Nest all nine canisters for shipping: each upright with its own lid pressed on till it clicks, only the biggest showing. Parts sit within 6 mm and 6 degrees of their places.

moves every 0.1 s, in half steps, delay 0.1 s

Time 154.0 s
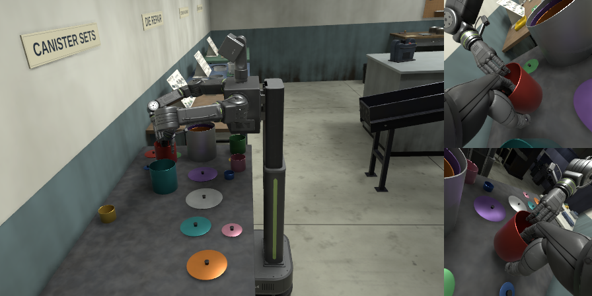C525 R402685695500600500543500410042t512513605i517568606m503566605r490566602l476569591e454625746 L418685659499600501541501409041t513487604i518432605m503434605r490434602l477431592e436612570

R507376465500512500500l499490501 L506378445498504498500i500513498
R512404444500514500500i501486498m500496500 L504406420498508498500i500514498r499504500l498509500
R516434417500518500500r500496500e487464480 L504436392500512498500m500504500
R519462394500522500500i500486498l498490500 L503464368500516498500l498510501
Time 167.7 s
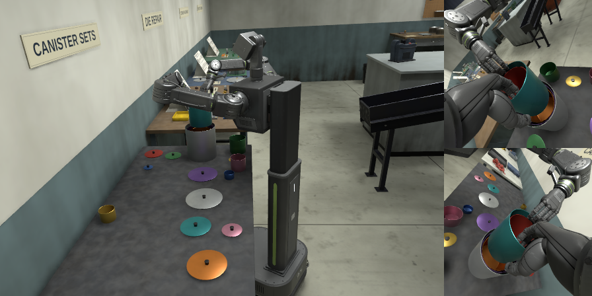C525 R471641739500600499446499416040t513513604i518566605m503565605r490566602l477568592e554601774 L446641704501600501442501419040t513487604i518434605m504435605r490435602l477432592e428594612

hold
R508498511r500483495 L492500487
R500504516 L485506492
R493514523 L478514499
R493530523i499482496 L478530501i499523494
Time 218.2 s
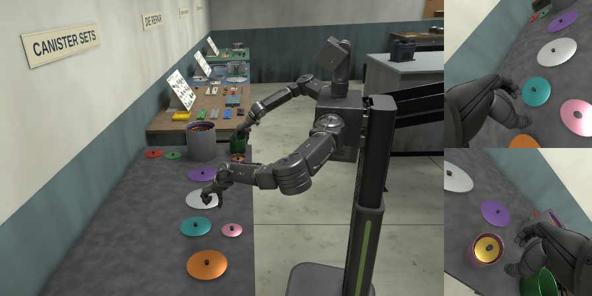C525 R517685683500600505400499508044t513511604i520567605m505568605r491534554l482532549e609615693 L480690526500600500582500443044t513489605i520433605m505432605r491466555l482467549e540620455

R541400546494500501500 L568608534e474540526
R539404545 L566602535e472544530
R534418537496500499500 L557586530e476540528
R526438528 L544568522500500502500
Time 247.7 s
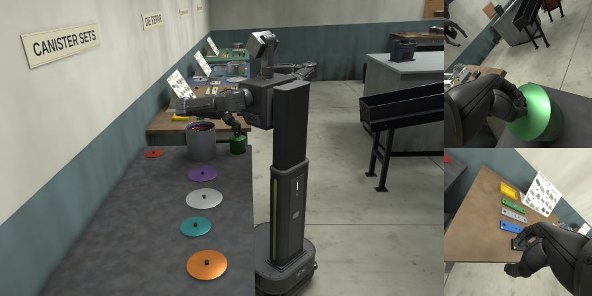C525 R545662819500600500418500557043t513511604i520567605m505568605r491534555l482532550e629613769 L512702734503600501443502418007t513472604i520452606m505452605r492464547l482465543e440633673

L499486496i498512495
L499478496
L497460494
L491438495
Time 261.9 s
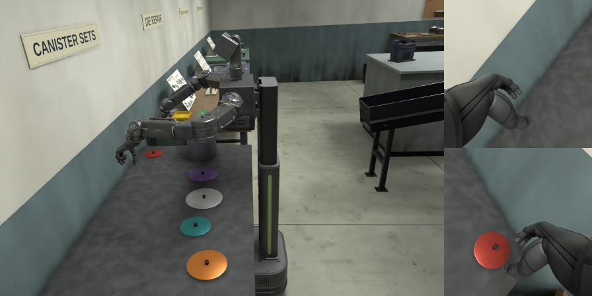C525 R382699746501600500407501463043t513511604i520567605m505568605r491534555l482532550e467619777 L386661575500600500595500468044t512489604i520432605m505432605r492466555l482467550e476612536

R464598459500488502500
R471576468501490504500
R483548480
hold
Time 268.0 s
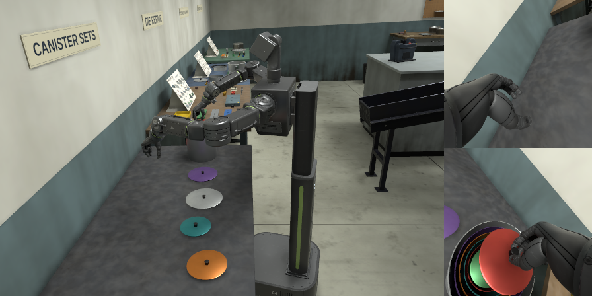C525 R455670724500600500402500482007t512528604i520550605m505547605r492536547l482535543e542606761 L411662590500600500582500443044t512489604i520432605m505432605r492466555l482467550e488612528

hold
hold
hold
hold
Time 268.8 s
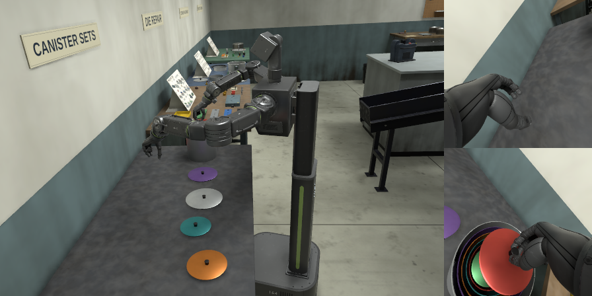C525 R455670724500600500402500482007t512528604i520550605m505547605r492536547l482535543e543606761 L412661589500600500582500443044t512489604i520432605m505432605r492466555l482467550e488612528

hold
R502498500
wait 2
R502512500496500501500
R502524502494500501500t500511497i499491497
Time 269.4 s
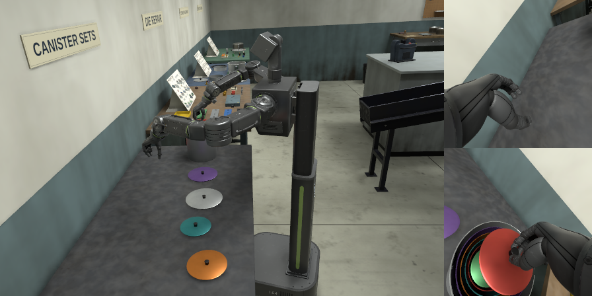C525 R455670724500600500402500482007t512528604i520550605m505547605r492536547l482535543e542606761 L412661589500600500582500443044t512489604i520432605m505432605r492466555l482467550e488612528

R502536502492500501500
R502540502492500501500
R502546502494500499500
R500552500497500494500
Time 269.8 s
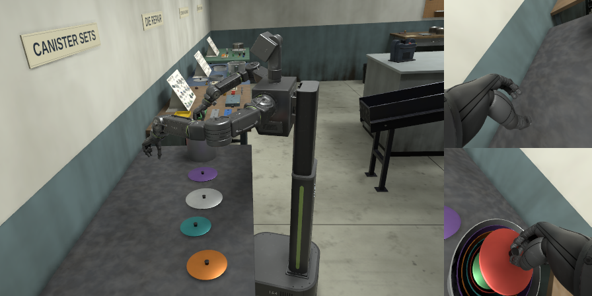C525 R455675724500600497402499481007t510528604i521549605m505547605r492536547l482535543e542608762 L412661589500600500582500443044t512489604i520432605m505432605r492466555l482467550e488612528

R500558500
R500558500501500496500t503511497i498493497
R504550499
R506538501e485514494
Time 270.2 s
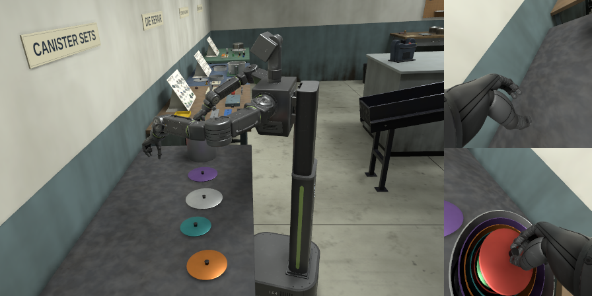C525 R455684724502600495402502481007t510528604i521549605m505547605r492536547l482535543e540612761 L412661589500600500582500443044t512489604i520432605m505432605r492466555l482467550e488612528

R506524501
R506516501
R504512501
R502510500
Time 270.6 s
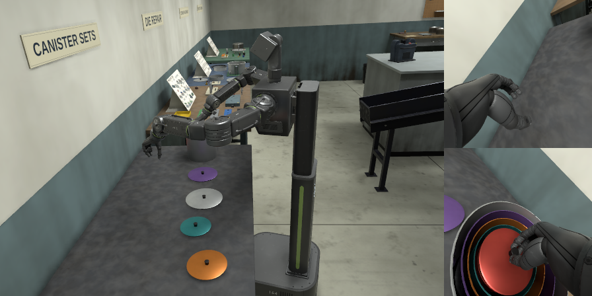C525 R455689724503600496402502481007t511528604i520549605m505547605r492536547l482535543e538614760 L412661589500600500582500443044t512489604i520432605m505432605r492466555l482467550e488612528

R498506498
R492504497
R494502499498500502500t504511497i498492497
R498504498499500506500
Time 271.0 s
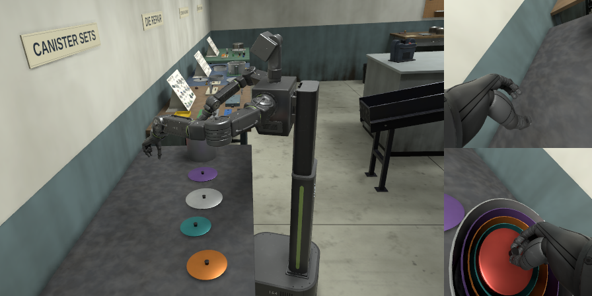C525 R455691724503600496402502481007t511528604i520549605m505547605r492536547l482535543e538614760 L412661589500600500582500443044t512489604i520432605m505432605r492466555l482467550e488612528

R504506499498500510500
R508506499498500510500
R510506499
R510504499
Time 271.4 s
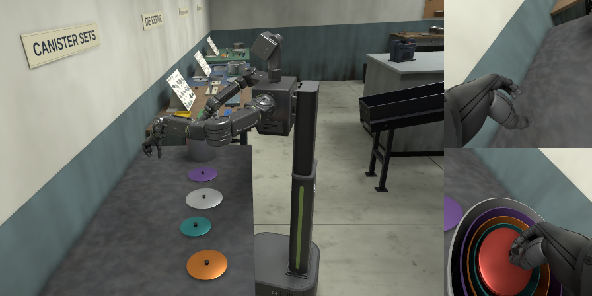C525 R454692724499600495402498481007t512528605i520549605m505546605r492536547l482535543e539616761 L412661589500600500582500443044t512489604i520432605m505432605r492466555l482467550e488612528

R510508499
R508514499
R506518499
R502520500
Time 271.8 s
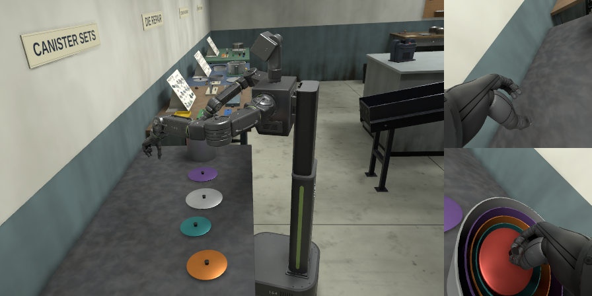C525 R455692724497600494402496481007t512529604i520550605m505547605r492536547l482535543e540617761 L412661589500600500582500443044t512489604i520432605m505432605r492466555l482467550e488612528

R500520500500500500500
hold
Rt502511496i498493498m500495498
hold
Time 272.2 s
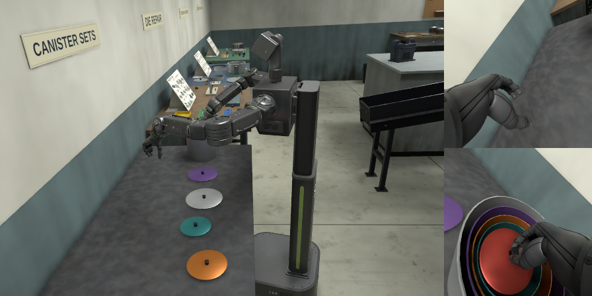C525 R455693724497600495402496482007t512529604i520550605m505547605r492536547l482535543e539617761 L412661589500600500582500443044t512489604i520432605m505432605r492466555l482467550e488612528

R502518502
hold
R502514502t502516495i499490497m500493497
R502504502t502517494
R502498502i498490496m500493496
R502496502
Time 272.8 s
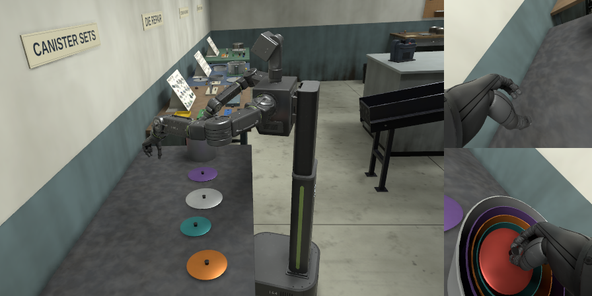C525 R455693724497600494402496481006t512529604i521550606m505547605r492536547l482535543e539617761 L412661589500600500582500443044t512489604i520432605m505432605r492466555l482467550e488612528

R502494500
hold
hold
R502496500
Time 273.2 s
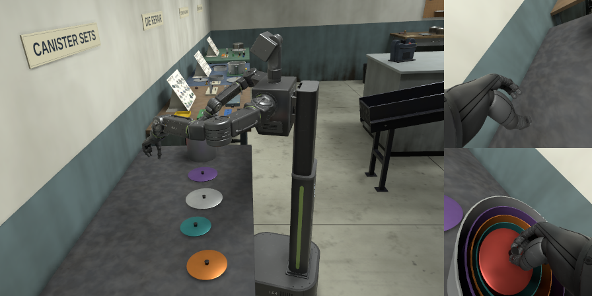C525 R455693724497600494402496482006t512529604i520550605m505546604r492536547l482535543e540617761 L412661589500600500582500443044t512489604i520432605m505432605r492466555l482467550e488612528

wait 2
R504498499t501509498i499495499m500497499
Rt499500500i500499500m500500501
Rt500499500i500501500m500501500
Rt500498500i500501500m500502500
R502500500t500498499i500502499m500503499
Rt500497500i500502500m500503500
Rt501491500i500509499m500512500r500500501l500499502
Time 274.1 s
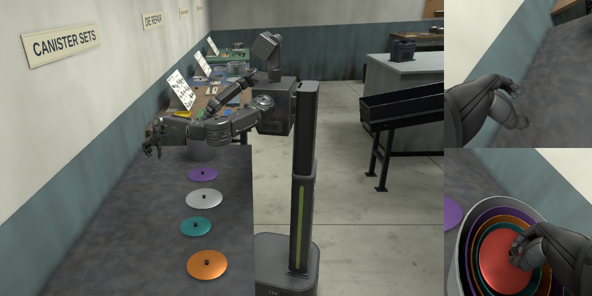C525 R455692724497600494402496482012t512526604i521553605m505549604r492536547l482535543e540617761 L412661589500600500582500443044t512489604i520432605m505432605r492466555l482467550e488612528

Rt501487501i499513500m500516501r500498505l501498503
Rt501487500i499513499m500516500l501498505
Rt500491500i499508500r500499503l500500503
Rt500493500m500504500r500500502l500500503
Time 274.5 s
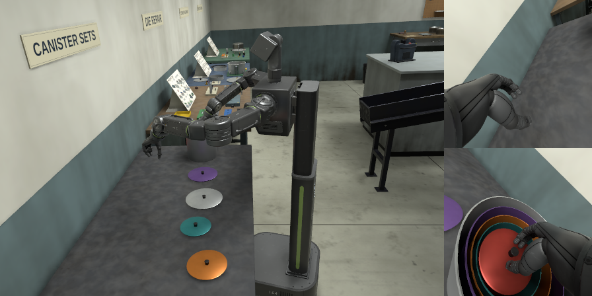C525 R455692724497600494402496482038t513515604i520566605m505565605r492534552l482533547e540617761 L412661589500600500582500443044t512489604i520432605m505432605r492466555l482467550e488612528

Rt500495500r500500502
Rt500495500l500499502
Rr500500502l500500501
Rr500500502l500500501
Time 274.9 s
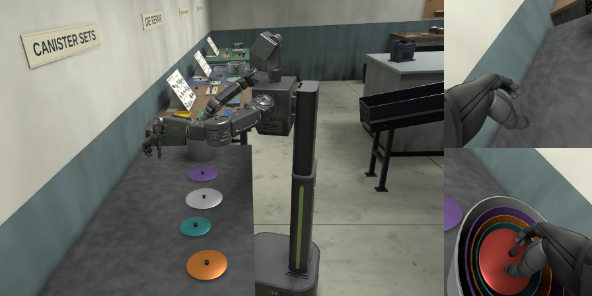C525 R455692724497600494402496482045t513510604i520568605m505568605r492534554l482533549e540617761 L412661589500600500582500443044t512489604i520432605m505432605r492466555l482467550e488612528

R502498502
R502492502
R502484500t500499500
R504464499t500502500e502478502 Le498500502
R504438499t500503500
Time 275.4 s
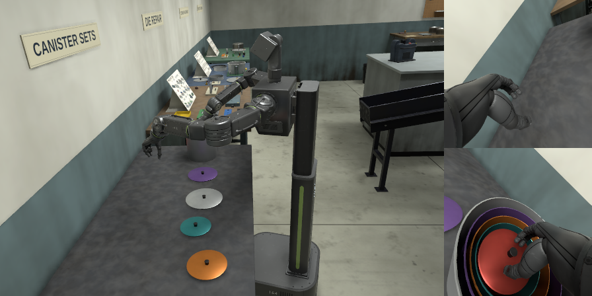C525 R455691724497600494402496481047t513508604i520568605m505568605r492534556l482533550e540617761 L412661589500600500582500443044t512489604i520432605m505432605r492466555l482467550e488612528

R502410498
R501390494
R497396478500498500500
R491420453502496500500e480462489
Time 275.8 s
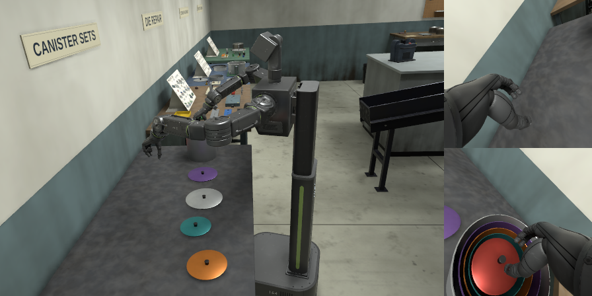C525 R455677723497600495402496482044t513511604i520568605m505568605r492534556l482533550e542611762 L412661589500600500582500443044t512489604i520432605m505432605r492466555l482467550e488612528

R482454420502492500500e448470475
R474482391502488500500
R469502371502486498500
R468514363502486498500
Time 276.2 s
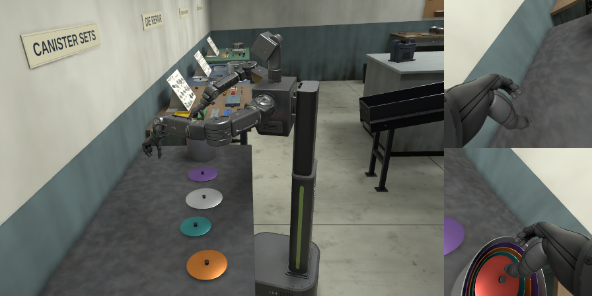C525 R451670711497600496403496477044t513511604i520568605m505568605r492534556l482533550e537605759 L412661589500600500582500443044t512489604i520432605m505432605r492466555l482467550e488612528

R470530365502488500500
R471552375502488500500e405528435
R475576384502488500500e409540429
R476592392502488500500
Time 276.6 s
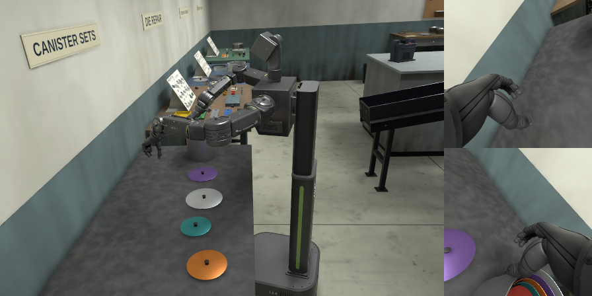C525 R446675690499600497405498470044t513511604i520568605m505568605r492534556l482533550e521607750 L412661589500600500582500443044t512489604i520432605m505432605r492466555l482467550e488612528

R477600396502490502500
R477602400502490502500
R479602400502490502500
R479602402502490502500
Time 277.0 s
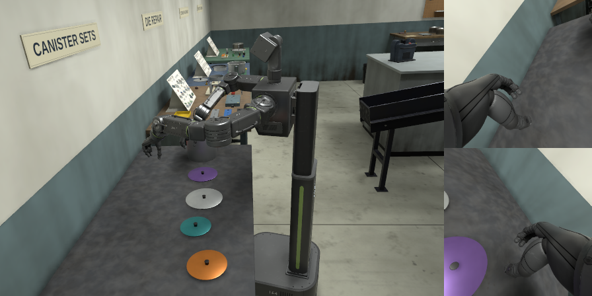C525 R441691673500600499406499465044t513511604i520568605m505568605r492534556l482533550e508617738 L412661589500600500582500443044t512489604i520432605m505432605r492466555l482467550e488612528

R479602400500490502500e453576404
R477602402500490500500
R481592412500492500500
R483578428502492502500
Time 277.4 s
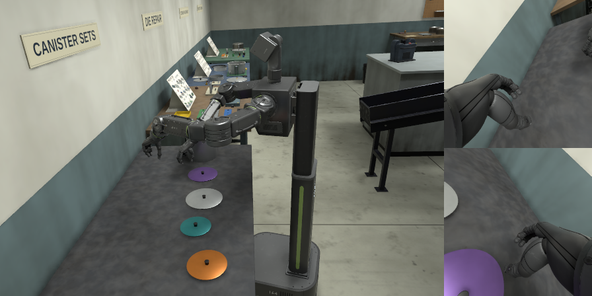C525 R438708656501600499409500459044t513511604i520568605m505568605r492534556l482533550e500629723 L412661589500600500582500443044t512489604i520432605m505432605r492466555l482467550e488612528

R490554449
R496530472
hold
hold
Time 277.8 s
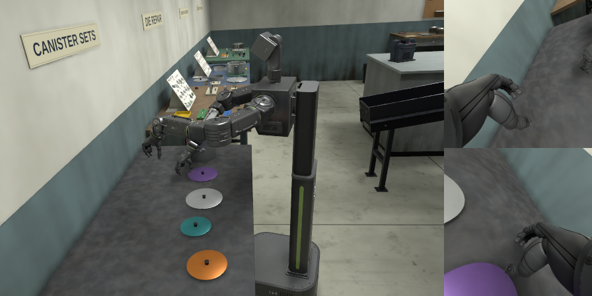C525 R436716648500600500410500457044t513511604i520568605m505568605r492534556l482533550e497637712 L412661589500600500582500443044t512489604i520432605m505432605r492466555l482467550e488612528

hold
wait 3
R503498504
hold
hold
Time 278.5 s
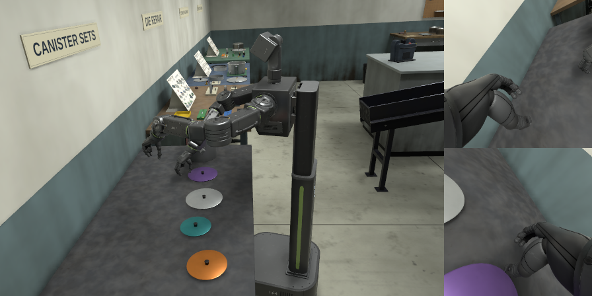C525 R435717648500600500410500457044t513511604i520568605m505568605r492534556l482533550e497637711 L412661589500600500582500443044t512489604i520432605m505432605r492466555l482467550e488612528

hold
R502500502
B497505503
B492515509
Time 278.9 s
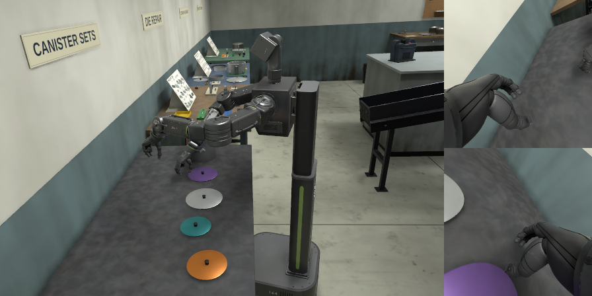C525 R435717648500600500410500457044t513511604i520568605m505568605r492534556l482533550e497637711 L412661589500600500582500443044t512489604i520432605m505432605r492466555l482467550e488612528

B486527515
B480537521
B475545527
B471552531
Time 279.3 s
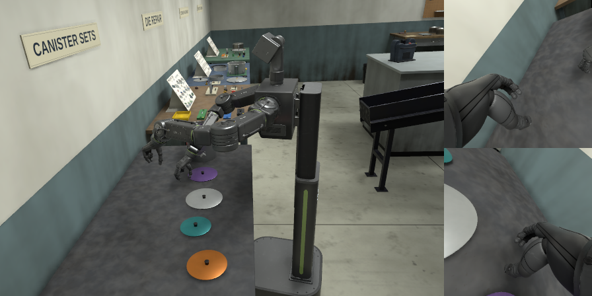C525 R437717629500600500412500453044t513511604i520568605m505568605r492534556l482533550e496637698 L416661569500600500585500447044t512489604i520432605m505432605r492466555l482467550e494612514

B468556534
B467559535
B466559536
B467558535
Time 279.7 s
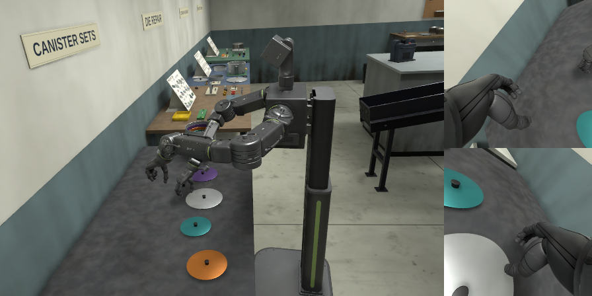C525 R443717590500600500417500444044t513511604i520568605m505568605r492534556l482533550e495637666 L428661528500600500590500456044t512489604i520432605m505432605r492466555l482467550e510612483

B469554533
B474549529
B478541524
B483531518
